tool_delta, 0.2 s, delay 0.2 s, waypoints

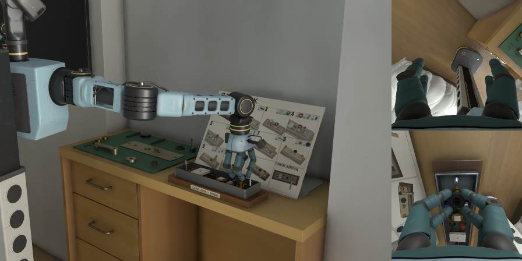R 138 536 1399, 3 100 2, -66 4 -75, 16, tips 19 -17 130, 19 15 130, -19 15 130, -19 -16 130. L -719 356 1912, 0 100 0, 100 0 -8, 112, tips 19 66 131, 19 -66 131, -19 -66 131, -19 66 131. Base. Camera 613, 0 27 96, 100 0 0

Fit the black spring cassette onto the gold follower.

R500500508500500500499t500499500i500500499m500499500r500501499 L501499500500499501500 B500500500
